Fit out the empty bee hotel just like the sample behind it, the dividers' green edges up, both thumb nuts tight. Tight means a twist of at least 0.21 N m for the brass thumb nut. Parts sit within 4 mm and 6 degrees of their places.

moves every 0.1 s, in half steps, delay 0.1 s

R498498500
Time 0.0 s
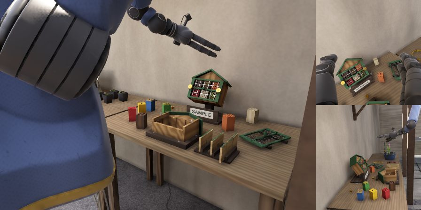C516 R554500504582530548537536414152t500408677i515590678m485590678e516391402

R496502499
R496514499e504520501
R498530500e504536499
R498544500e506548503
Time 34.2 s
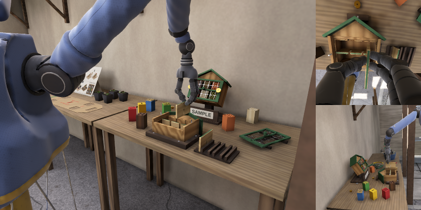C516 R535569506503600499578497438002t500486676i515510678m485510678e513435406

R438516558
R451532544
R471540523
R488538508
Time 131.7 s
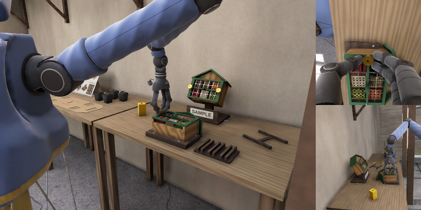C516 R504586523500600501561499579024t500474677i515521678m485520678e535461425

R496496499500410500500t500499500
R498496498500404498500
R498496498500402498500i500501500e493488503
R498496500500406500500
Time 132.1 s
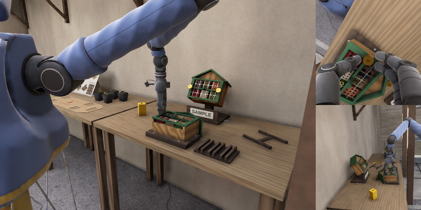C516 R504586522500600501501499600034t500471677i515527678m485527678e534459425

R498496500500408500500
R498498500500406500500e507514497
R498496498500404498500
R498496498500406498500
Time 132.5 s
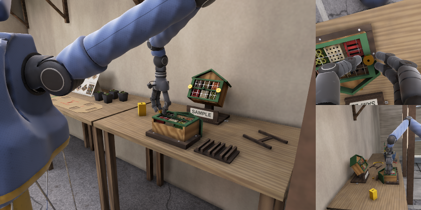C516 R504586522500600501435499576034t500471677i515527678m485528678e533458425

R496496497500404498500
R496498499500404500500
R498498500498404500500
R498498500500404498500
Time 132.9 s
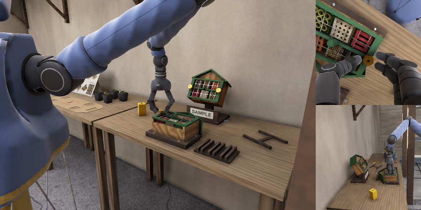C516 R504586522500600501401500515034t500471677i515527678m485528678e533456425

R498496500500402498500e492488500
R498496498500404500500
R498496498500404500500
R496498497500404500500
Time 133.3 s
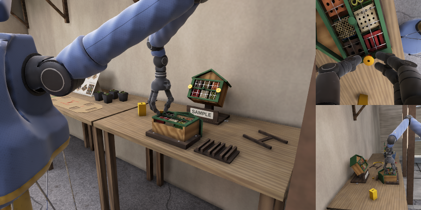C516 R504586522500600501416501446034t500471677i515527678m485528678e531453427

R496498497500406498500e493488507
R498496500500404498500
R498496500500402500500
R498496498500404500500
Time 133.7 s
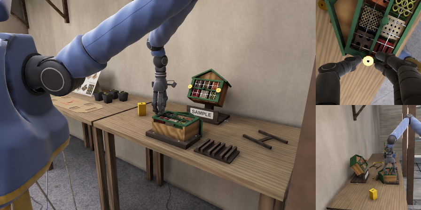C516 R504586522501600501473501404034t500471677i515527678m485528678e529450428

R498498498500404500500
R498498500500404500500e493488503
R498496500500404500500
R496496497500404498500
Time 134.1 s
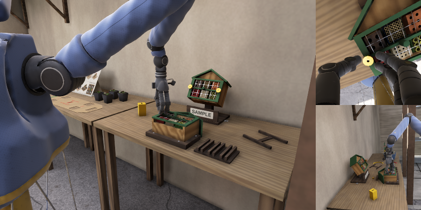C516 R504586523500600501544501410034t500471677i515527678m485528678e527448428

R496496497500404498500
R498498500500404500500
R498498500500404500500
R498498498500404500500e493488503
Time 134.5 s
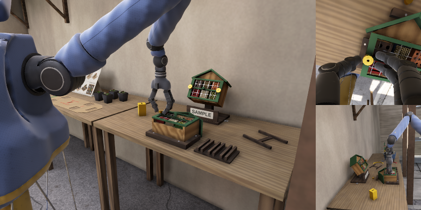C516 R504586522501600501593500462034t500471677i515527678m485528678e526445429

R498496498500406500500t500505500i500496500m500495500
R498496500500420500500
R498498500500438500500t500505500i500496500m500495500
R498498498t500500499i500495500m500495500
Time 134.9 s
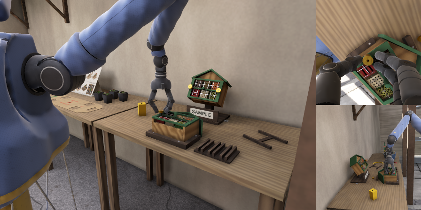C516 R504586523500600501594500533027t500474677i515524678m485524678e524442431

R498498498t500500499m500495500
Ri500496500m500495500
Ri500495500m500495500
Rt500499500m500495500
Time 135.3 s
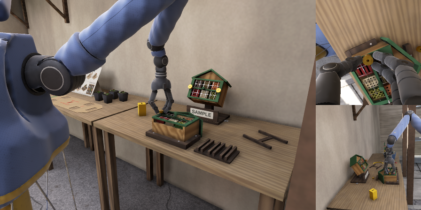C516 R504586522500600501591500541022t500474676i515519678m485518678e523442431

Ri500495500m500495500
R498498498500506500500i500495500m500495500
R496498497500526500500t500504499i500498499m500497499
R496498497500550500500t500510497i500494497m500494497
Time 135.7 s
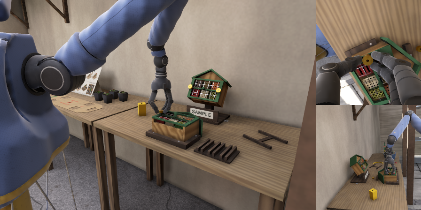C516 R504586523500600501592500539019t500473676i515516678m485514679e524442431

R496498497500574500500t500515495i500490496m500489495
R496496499500590500500t500514495i500489496e509514496
R496496499500594500500t500514495i500489496m500488495
R498496500500594500500
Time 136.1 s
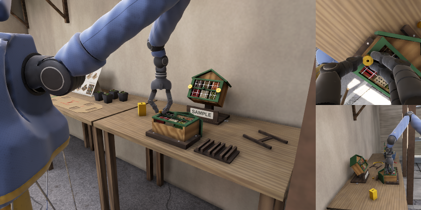C516 R504587522500600501599500489015t500476676i515514677m485514678e525444430

R498496500502596500500
R498496500502596500500e510514492
R498496500500598500500
R498496502500598500500
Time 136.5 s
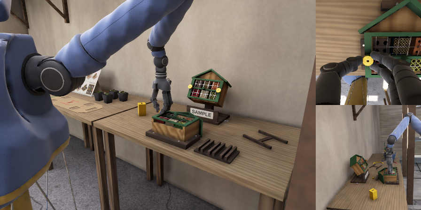C516 R504587522500600501568501426015t500476676i515514677m485514678e527447428

R498496502500598500500
R498496500500596500500
R498496500500596500500
R500496500500596500500
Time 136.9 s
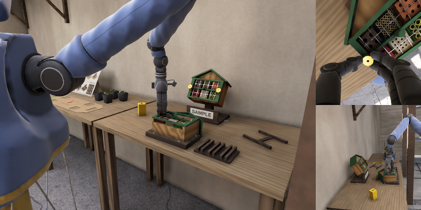C516 R504587522500600501501501400015t500476676i515514677m485514678e529450428

R500496500500596500500e507512495
R500496500500596498500
R498494498500596498500
R498496498500598500500
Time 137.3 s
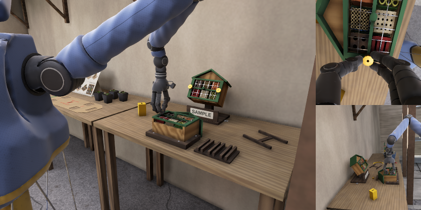C516 R504587523500600501435501424015t500476676i515514677m485514678e530452427

R500496498502596500500
R500494498500596500500e510514492
R498496498500596500500
R498496498500596500500
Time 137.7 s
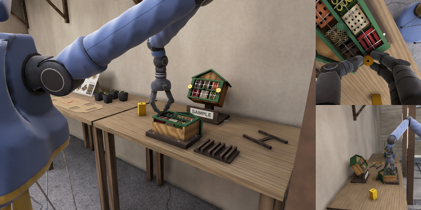C516 R504587523500600501401500487015t500477676i515514677m485514678e532456426

R498494498500596500500
R498496498500596500500e504510501
R498496498500596500500
R499494496500596500500
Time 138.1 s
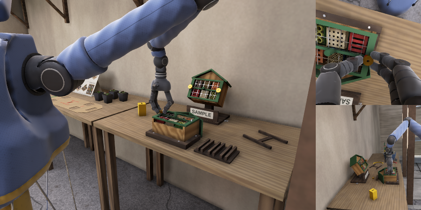C516 R504587523500600501422499563015t500477676i515514677m485514678e534459425

R499496496500596500500
R498496498500596500500
R498494498500596500500
R498494498500596500500e504510501
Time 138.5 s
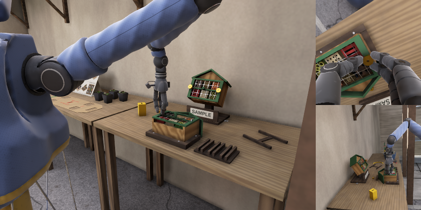C516 R504587523500600501475499597015t500477676i515514678m485514678e535462425

R498496498500598500500
R496494497500592500500t500509498i500493498m500492497
R496494497500576500500t500502499i500498499m500498499
R496496497500556500500t500499500i500501500m500501500
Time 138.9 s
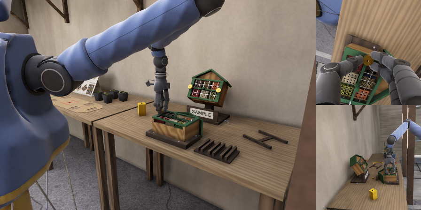C516 R504587523501600501544499590015t500477676i515514678m485514678e537464425

R496494497500532500500t500498500i500502500m500502500
R498494498500506500500t500497500i500503500m500503500
R498496500500472500500t500494500i500507500m500506500
R498496500500444500500t500494500i500512499m500511499e496492499
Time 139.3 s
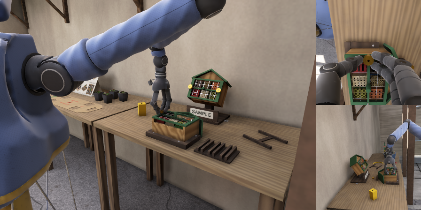C516 R504586522500600501566499575020t500474676i515518678m485517679e537465424

R498496500500422500500t500498500
R496496497500408500500t500501500i500505500m500506500
R496496497500404498500
R498496500500404498500
